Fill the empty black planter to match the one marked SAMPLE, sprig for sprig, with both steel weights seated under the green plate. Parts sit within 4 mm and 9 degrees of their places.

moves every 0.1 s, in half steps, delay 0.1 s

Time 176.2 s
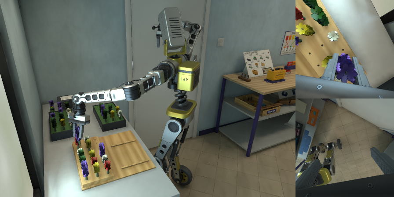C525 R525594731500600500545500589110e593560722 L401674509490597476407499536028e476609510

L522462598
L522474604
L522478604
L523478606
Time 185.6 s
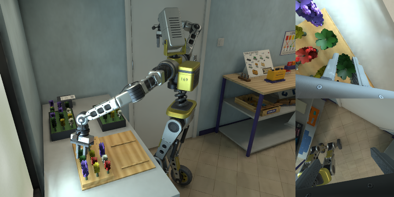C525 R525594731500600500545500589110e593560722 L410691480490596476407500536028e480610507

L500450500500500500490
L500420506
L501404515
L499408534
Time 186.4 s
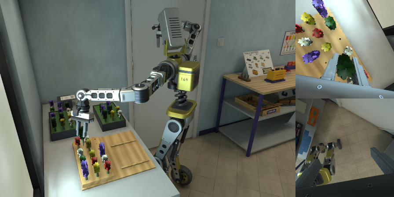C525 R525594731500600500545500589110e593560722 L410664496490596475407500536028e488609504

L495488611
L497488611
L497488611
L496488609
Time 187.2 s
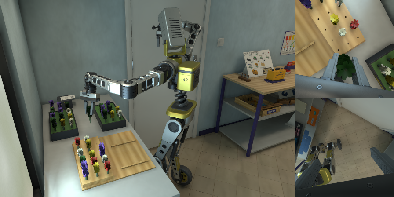C525 R525594731500600500545500589110e593560722 L409658545490596475407500536028e472607512

L495488609e443486551
L496488609e443486557
L496486609
L496486609
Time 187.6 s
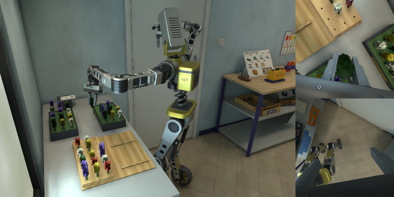C525 R524594731500600500545500589110e593560722 L408655569491596475407500536028e459604524

L496488609
L496486609
L496486609
L496492607e465486590
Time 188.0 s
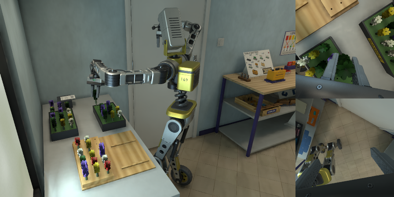C525 R524594731500600500545500589110e593560722 L408652593491596475407500536028e448602541

L496504607
L496524594
L497554566
L498574537
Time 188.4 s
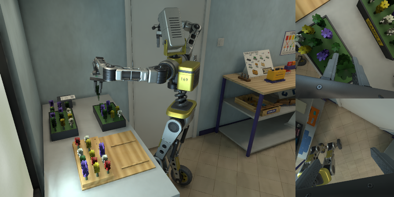C525 R525595731500600500545500589110e593560722 L407655615491596475407500536028e442601561

L499586515
L499584503
L500572500e502526499
L500550500
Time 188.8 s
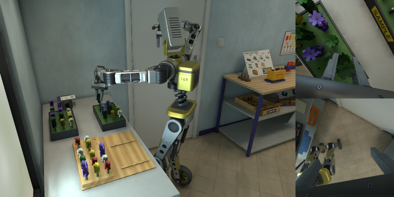C525 R524594731500600500545500589110e593560722 L407673618491596475407500536028e441610566

L500522500
hold
hold
hold
hold
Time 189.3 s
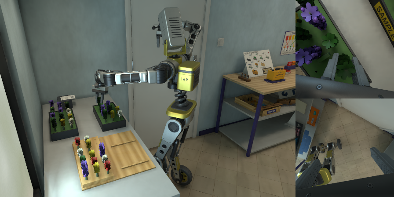C525 R525594731500600500545500589110e593560722 L407678618490596476407500536028e441612567

hold
L500498500
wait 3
L500502500
L500508500
L500512500
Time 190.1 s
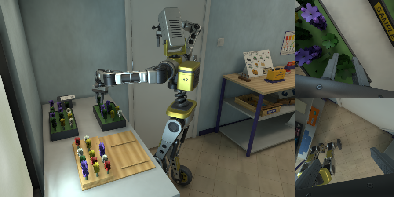C525 R525594731500600500545500589110e593560722 L407678618490596476407500536028e441612567

L500512500
L500510500
L500510500
L500510500
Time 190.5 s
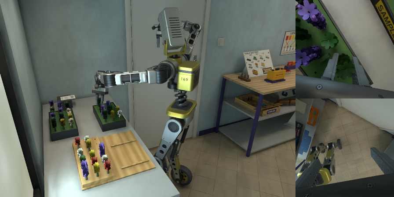C525 R524594731500600500545500589110e593560722 L407680618491596475407500536028e441613567

L500512500
L500512500
L500512500
L500512500
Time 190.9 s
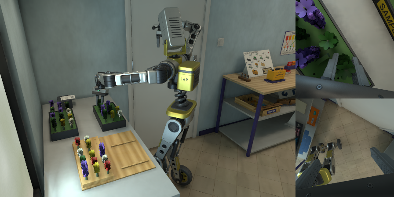C525 R525594731500600500545500589110e593560722 L407683618491596475407500536028e441614567

L500510500
L500508500
hold
L500502500
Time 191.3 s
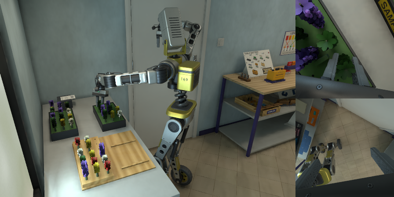C525 R524594731500600500545500589110e593560722 L407685618491596475407500536028e441615568

hold
hold
L500500500500500500516
hold
hold
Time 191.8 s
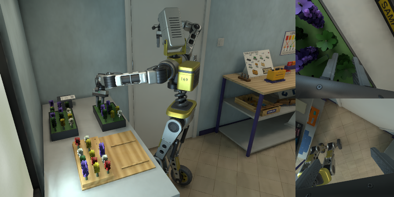C525 R525594731500600500545500589110e593560722 L407685618490596475407500536044e441616568

hold
L500488500
L500458500
L499426498
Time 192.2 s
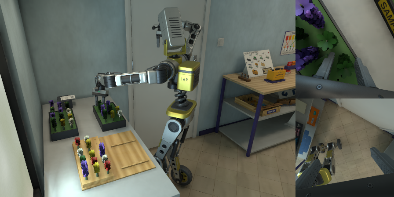C525 R524594731500600500545500589110e593560722 L407683618491596475407500536044e441615568

L499406498e498452488
L499406485500500500504
L501418460
L502442432
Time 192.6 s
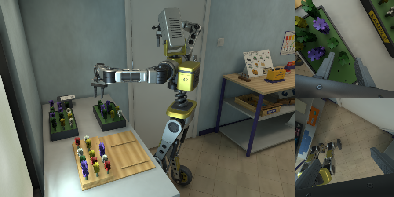C525 R525595731500600500545500589110e593560722 L407664616490597476407499536048e441606564

L502476411
L500504401
L502516398e531504418
L502520398e538502420
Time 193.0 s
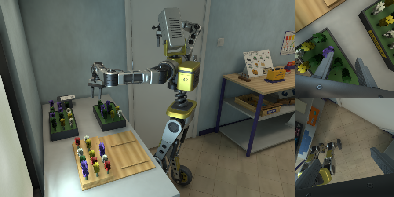C525 R524594731500600500545500589110e593560722 L407660596490597476407499536048e445604548

L502520398
L502518400
L502518400
L502520398
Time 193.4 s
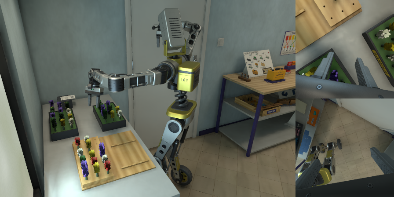C525 R524594731500600500545500589110e593560722 L407664573490597476407500536048e454606530

L502518398
L502520398
L502520398
L502518400
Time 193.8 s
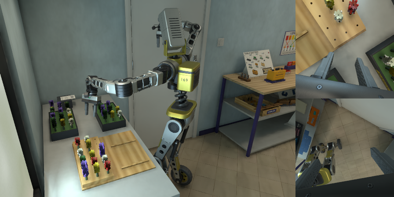C525 R525594731500600500545500589110e593560722 L407668551490597476407500536048e465608518

L502518400
L501518409
L500518432
L501516460
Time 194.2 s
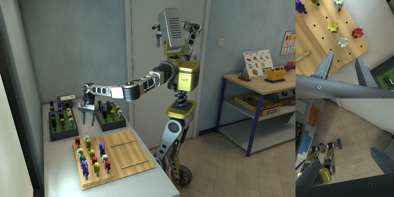C525 R525594731500600500545500589110e593560722 L408672530490597476407500536048e475609510

L501508483
hold
hold
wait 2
L499502503
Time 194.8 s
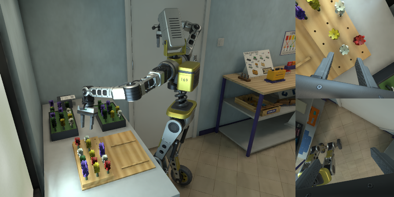C525 R524594731500600500545500589110e593560722 L408674527490597476407500536048e477609509

hold
L501500502
hold
hold
L497526492
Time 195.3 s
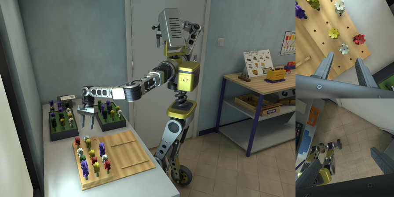C525 R525594731500600500545500589110e593560722 L408674527490597476407500536048e477609509

L496550487
L495558485
L495558485
L496550489
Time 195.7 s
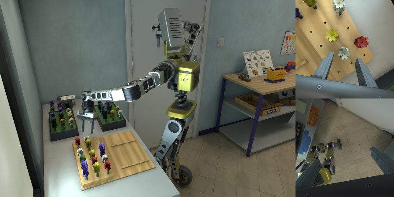C525 R524594731500600500545500589110e593560722 L407683525491597476407500536048e476610510

L497540491e487500506
L498522494e491498505
Le496498501
hold
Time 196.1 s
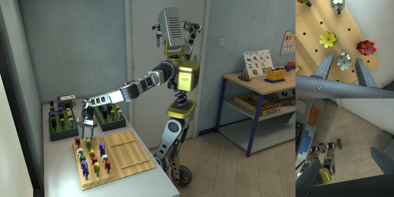C525 R524594731500600500545500589110e593560722 L406691523491597476407500536048e473610512

L500500500500500500460
L499500498500500500460
L500500500500500500460
hold
hold
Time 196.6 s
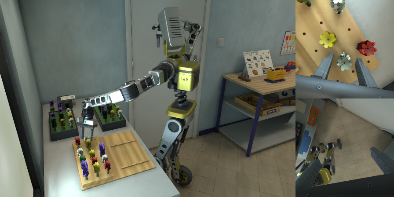C525 R525594731500600500545500589110e593560722 L406691523491597476407500536038e473610512

L500500500500500500472
L500494500
L500464500
L500428500
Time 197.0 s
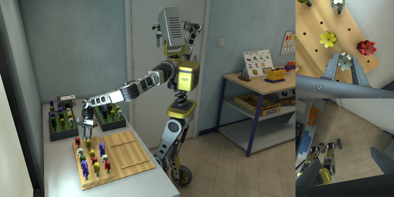C525 R524594731500600500545500589110e593560722 L406690523491597476407500536028e473610512

L501406504
L504398513
L510406537
L519424563
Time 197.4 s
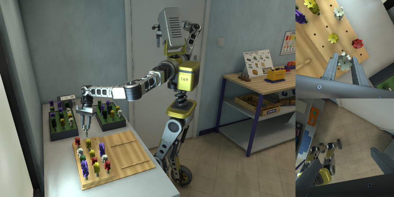C525 R525594731500600500545500589110e593560722 L407669525490597476407499536028e478608509

L525450587
L529472600
L531482606
L531486606
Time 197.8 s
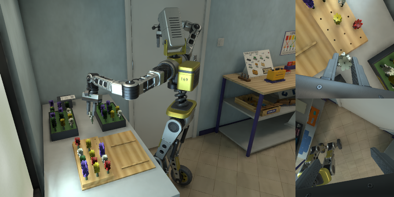C525 R525594731500600500545500589110e593560722 L413659544490596475407499536028e475607511

Re498500501 L533488605e455488534
L533486605
L531484606
L531488606
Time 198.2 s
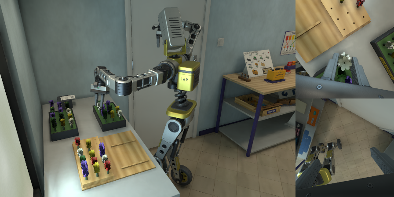C525 R525594731500600500545500589110e593560722 L420656568490596475407500536028e465605518

L531486604
L531486606e447486568
L531486606e450484576
L531488606e454484583
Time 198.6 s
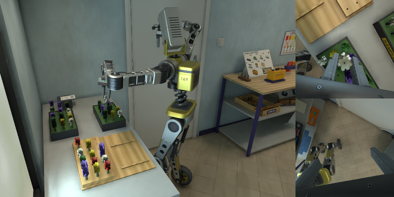C525 R524594731500600500545500589110e593559722 L428653591490596475407500536028e453603532

L533496603e460490587
L531510597e468484587
L524540576502500499500e478492573
L515566550e486512547
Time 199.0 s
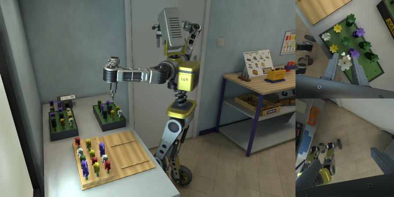C525 R525594731500600500545500589110e593560722 L435654613491596475407500536028e444600552

L506584523
L500586506
L500578500
L500562500
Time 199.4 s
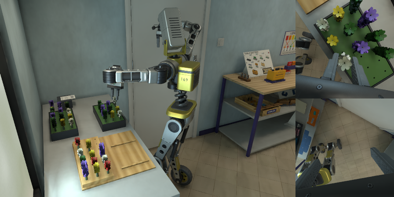C525 R524594731500600500545500589110e593560722 L436672617491597476406500535028e442605560

L499534498
L499510498
hold
hold
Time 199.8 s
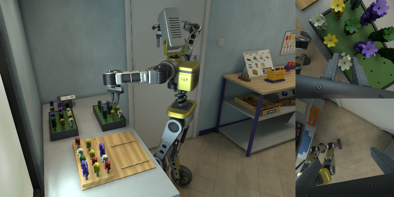C525 R525594731500600500545500589110e593560722 L436678617491597476407500536028e442610560

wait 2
L500502500
L502506499
L502510499
L501512502
L501512502
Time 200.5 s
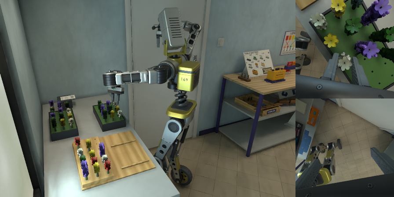C525 R525594731500600500545500589110e593560722 L436679617491597476407500536028e442610560

L500512500
L499512498
L500512500
L500510500
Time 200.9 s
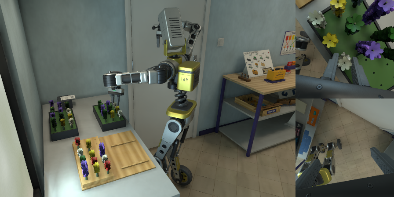C525 R525594731500600500545500589110e593560722 L436682617491597476407500536028e442612560

L500510500
L500512500
L500512500
L500508500
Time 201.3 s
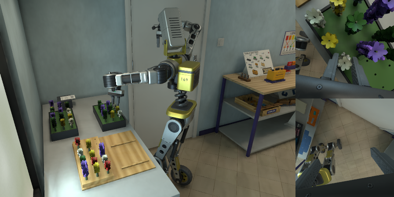C525 R525594731500600500545500589110e593560722 L436684617491597476407500536028e442613561

hold
hold
hold
L500500500500500500516
hold
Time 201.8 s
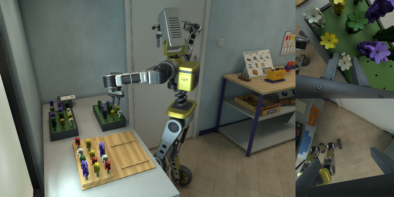C525 R525594731500600500545500589110e593560722 L436685617491597476407500536028e442613561

hold
hold
L500482500
L500450500
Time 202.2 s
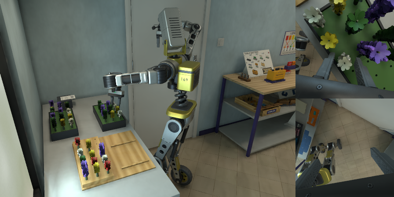C525 R524594731500600500545500589110e593560722 L436685617491597476407500536044e442613561

L500420500
L499404496
L496406480500500500504
L490422453
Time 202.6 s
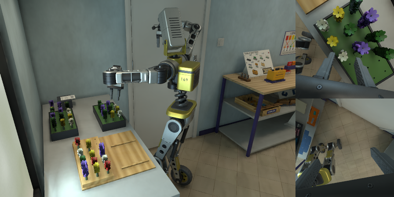C525 R525594731500600500545500589110e593560722 L436667616490597476407499536045e442607558

L483450425
L480482408
L480506401
L479516399e546506417
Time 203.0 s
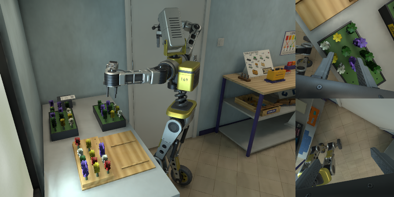C525 R525594731500600500545500589110e593560722 L432658599490597477407499536048e447603543

L478518398e552506421
L478518398
L481518399
L479516399
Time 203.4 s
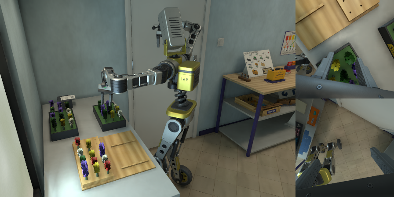C525 R525594731500600500545500589110e593560722 L427662577491597476407500536048e458605525

L479516399
L479516399
L478516398
L478518398
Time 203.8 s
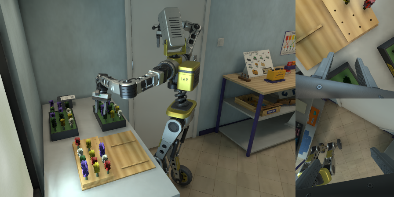C525 R525594731500600500545500589110e593560722 L422666554491597476407500536048e472607513

L479518399
L479516399
L477516400
L477516400e527506491
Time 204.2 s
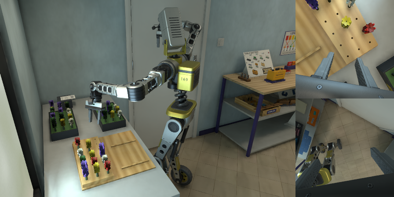C525 R525594731500600500545500589110e593560722 L417670532491597476407500536048e482608507

L482516415e517506494
L488516439e510502499
L492512465498500501500e503500501
L497506486e500502500
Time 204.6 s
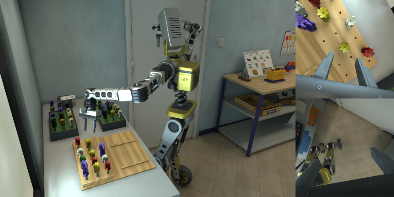C525 R524594731500600500545500589110e593560722 L413674515491597476407500536048e486609505

hold
L501500502
hold
L499514496
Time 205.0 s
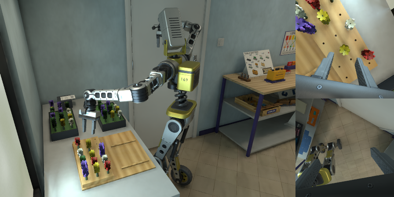C525 R525594731500600500545500589110e593560722 L413674515491597476407500536048e486609505

L495538491
L494554487
L496558487
L496554487
